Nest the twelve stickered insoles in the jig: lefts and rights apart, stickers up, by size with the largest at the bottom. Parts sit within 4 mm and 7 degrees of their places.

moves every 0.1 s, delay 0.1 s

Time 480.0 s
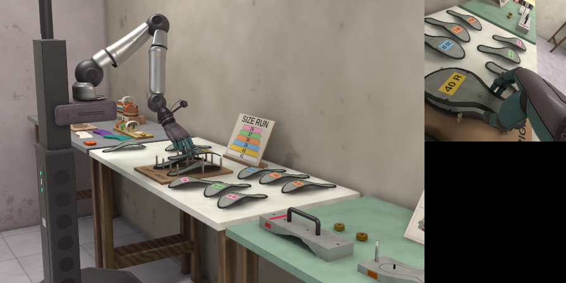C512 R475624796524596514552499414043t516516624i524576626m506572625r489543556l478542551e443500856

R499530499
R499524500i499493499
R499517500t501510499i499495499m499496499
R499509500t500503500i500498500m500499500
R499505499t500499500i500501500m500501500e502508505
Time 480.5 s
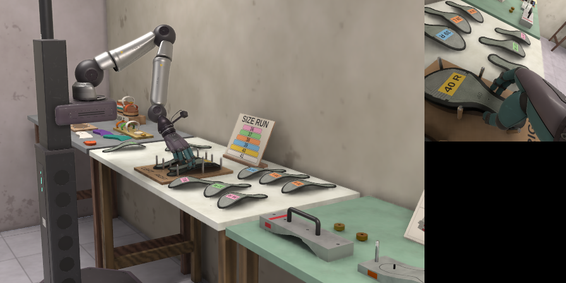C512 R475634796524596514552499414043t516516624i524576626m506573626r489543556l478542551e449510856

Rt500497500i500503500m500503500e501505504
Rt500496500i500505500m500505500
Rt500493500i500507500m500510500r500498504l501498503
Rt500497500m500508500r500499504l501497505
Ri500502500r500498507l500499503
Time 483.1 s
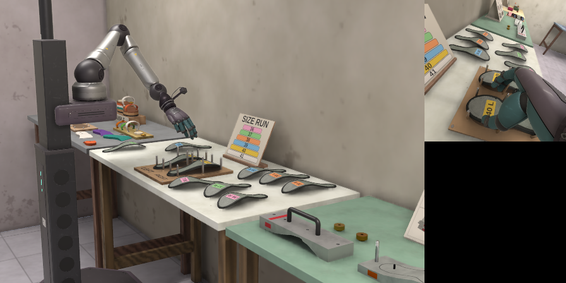C512 R476613844537593506543489411059t515510625i524583626m506584626r490540566l479539560e394510904

R503503578505501507500
R503505578504501511500
R503506578502502514500
R504508577500502517500
R504510577497503520500
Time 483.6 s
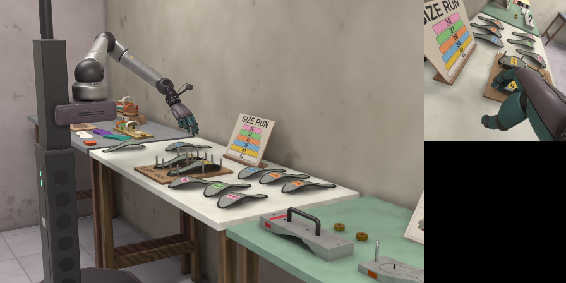C512 R477614875527596511542499409059t515510625i524583626m506584626r490540566l479539560e377518910

R505513575494503522500
R505516573492503523500
R505520569490502524500
R505524565489502524500
R504529556489501522500
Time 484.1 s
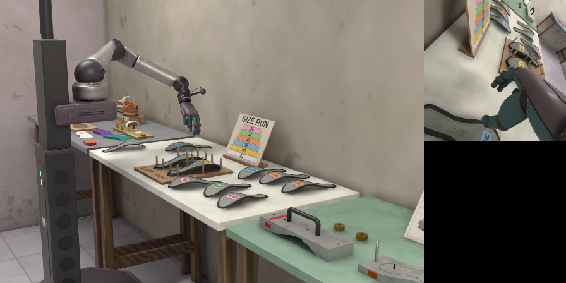C512 R478621903498600501538502408059t515510625i524583626m506584626r490540566l479539560e386527912

R503533546490501518500
R501532531493501513500
R500527518
R499518507
hold
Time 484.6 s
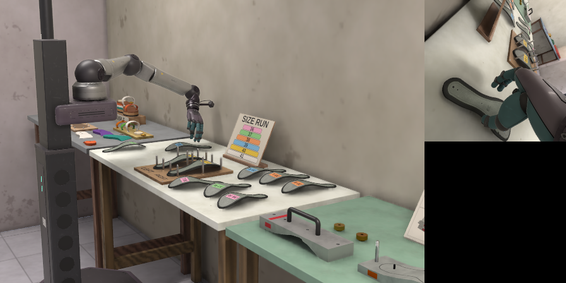C512 R478632918479597490537498407059t515510625i524583626m506584626r490540566l479539560e404543910

R500503500
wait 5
R500499498
hold
hold
R500507498
R500514498
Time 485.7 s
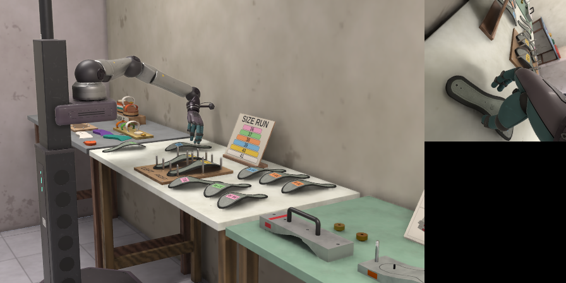C512 R478634918478597490537499407059t515510625i524583626m506584626r490540566l479539560e406545909

R500518498
R500516499t500504500i500496500m500495500
R500511499
R500507499t499504500i500496500m500494500
Rt499504500i500494500m500494500
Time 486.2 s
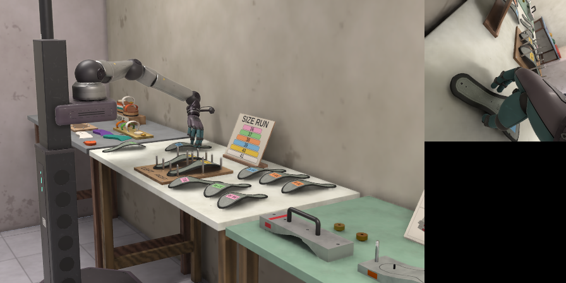C512 R478639918478597490537499407053t516512625i524580626m506580626r490540566l479539560e407549909

Rt500499500m500499500
Ri500493500
Ri500493499
Ri500496500
Rt501511499i499495499m500495499r500500499l500500499
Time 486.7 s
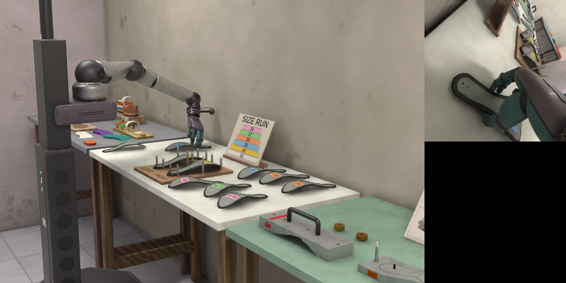C512 R478640918478597490537499407049t515511625i524572626m506578626r490540566l479539560e408550908

Rt501522497i498491498m500490497r500500497l501500498
Rt502528494i498487496m500487496l501500497
R499498498r500500497
R499490498t502528494i499485496m499487496r500500497l501500497
R499479498m499487497
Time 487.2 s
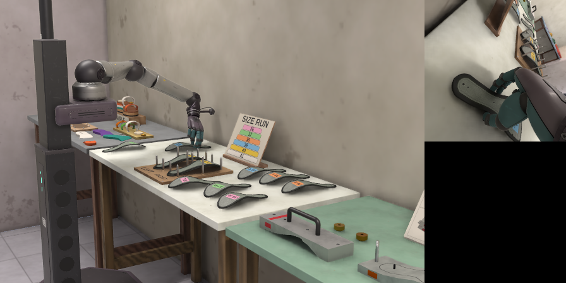C512 R478640918478597490537499407044t515515624i524571625m507576625r490540563l479539557e408550909

R499467497500498500500r500500497l500501498
R498460494500494500500l500500498e482472506
R497461487499487501500i498486497r500501497l500501498e473468507
R495466481499481501500e465467508
R494473476499476501500
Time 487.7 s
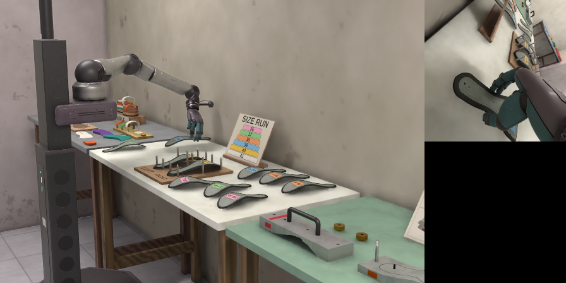C512 R478630917479597489541499409044t515514624i524571625m506576625r490540559l479539553e403542910

R494479474500474500500t501527494m500487496r500501499l500501499
R493483473500472500500
R493486472500472500500
R493487472499472500500r500501499l500501499
R493489473499472500500
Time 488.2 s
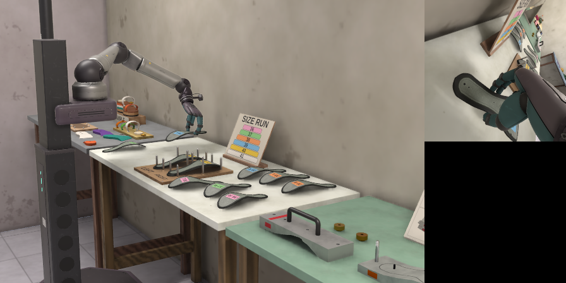C512 R476621907483597482569499428044t515514624i524571625m507576625r490542557l478541552e389529912

R493490473499472500500
R493491473499472500500
R493492472499473500500
R493492472500473500500
R493493472500473500500
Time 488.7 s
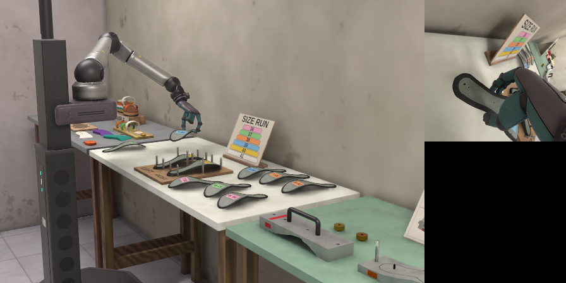C512 R474618897490597476591499458044t514514624i524571625m507576625r490542556l478542551e380517910

R493494473500472500500
R493494473500472500500
R493494473500472500500
R493494472500473500500
R493495472499473500500
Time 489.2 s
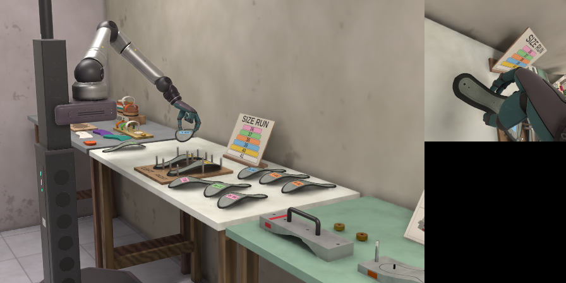C512 R472616887499597474600499493044t514514624i524571625m507576625r490542556l478542551e381504904

R493495472500473500500
R493496472500472500500
R493496472500472500500
R493496472500472499500t503527494r499501499
R493496472500473499500
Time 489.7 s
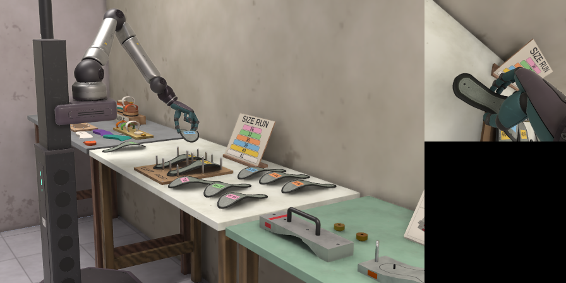C512 R470614876508596475596499529044t514514624i524571625m507576625r490542556l478542551e392492894

R493496472500473500500
R492497472500473500500
R493497472500472500500
R492498472501472500500
R493498472501472500500
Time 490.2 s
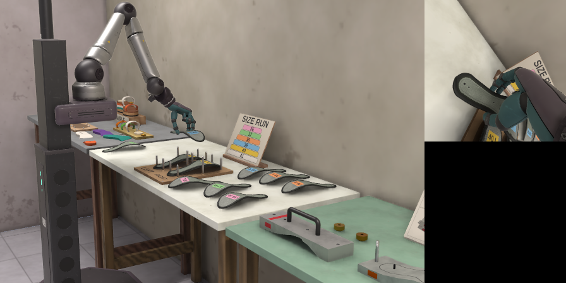C512 R468613866518596479579499562044t515514624i524571625m507576625r489543556l478542551e406486882

R492499471500473501500
R493499471500473500500e532505477
R492499471500473500500e531507479
R492499471500472500500e531510480
R493499470500472500500e531510479
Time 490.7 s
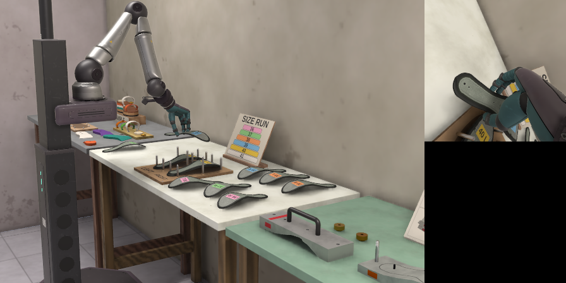C512 R466613856524596487551499586044t515514624i524571625m507576625r489543556l478542551e419486872

R493500471500472500500e530512479
R494500470500472500500e529513480
R493500471500473500500
R494500471500473500500
R493501471500473500500
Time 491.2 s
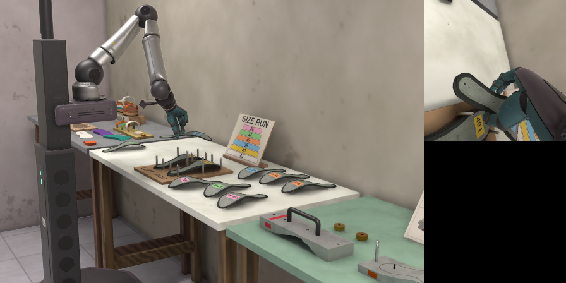C512 R464613846528596496517499599044t515514624i524571625m507576625r489543556l478542551e430490865

R494502471500472500500
R494503471500472500500
R494503471500472500500
R494504471500473500500
R494505472500473500500
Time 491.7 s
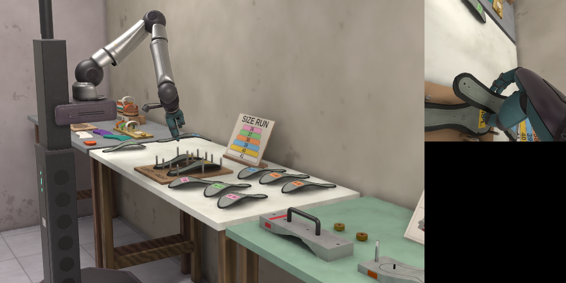C512 R462614835528596507480499598044t515514624i524571625m507576625r489543556l478542551e439496858

R495507474500475500500
R495508479500480500500
R497508484500485500500
R497507491
hold
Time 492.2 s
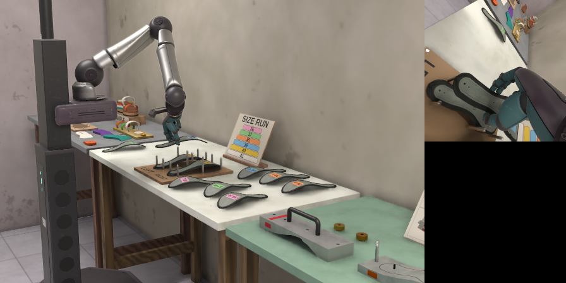C512 R460616826524596515451499587044t515514624i524571625m507576625r489543556l478542551e446502853

hold
R499500499
hold
hold
R499504500t502523496i499488498m499488497
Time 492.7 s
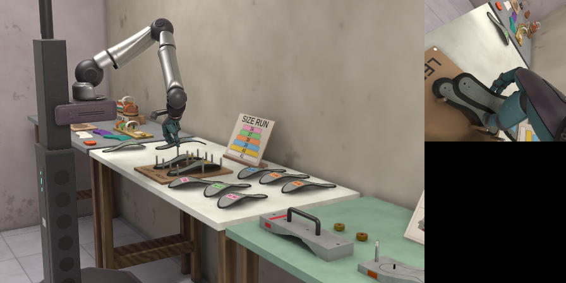C512 R460618825523596515448499585044t515514624i524571625m507576625r489543556l478542551e447504852

R499509501499500500500t501520497i499490498m499490497
R498515501498500500500t501518497i499491498m499491497
R499519500t501517498m499492498
R498522500t501516498i500492498
R499523500t501515498i500493499m500493498e510521500
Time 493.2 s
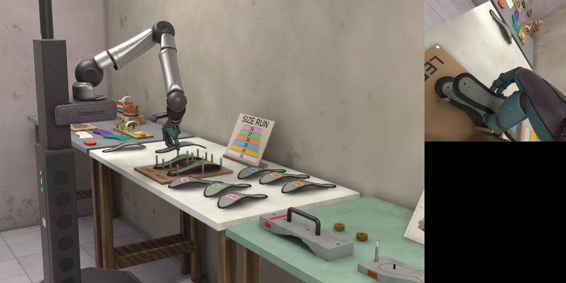C512 R460622826523596514448500585045t515513625i524571626m506576625r489543556l478542551e448506853

R499525500
R499526499i499494499
R499522499t500514498
R499515500t500511499i499495499m499495499
R499508500t500504500i500498500m500498500
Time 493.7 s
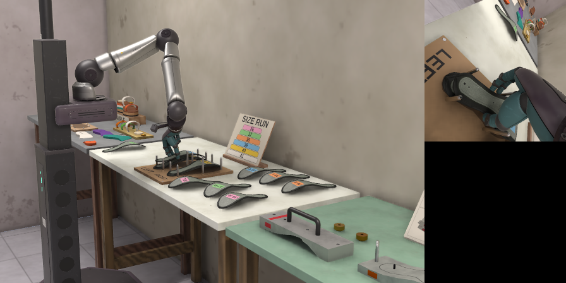C512 R460632826523596514448500585045t515513624i524571626m506576625r489543556l478542551e452514852

R499504500t500499500i500501500m500501500
Rt500497500i500503500m500503500
Rt500495500i500505500m500505500
Rt500494500i500512500m500507500r500498504l501498504
Rt500499500i500510500m500504500r500499504l500499503
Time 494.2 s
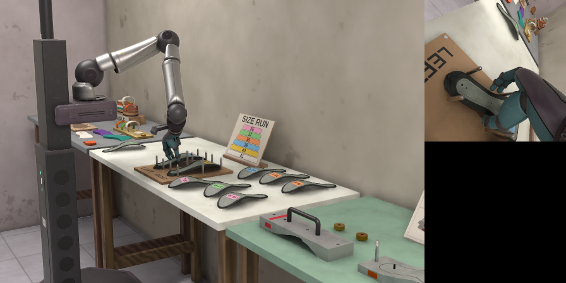C512 R460633826523596514448500585055t515509625i524576626m506581626r489543556l478542551e453516852

Rt500502500i499505500r500498507l501498505
Rt500503500r500500504l500500503
Rr500500503l500500503
Rr500500502l500500502
R499500500t500501500r500500502
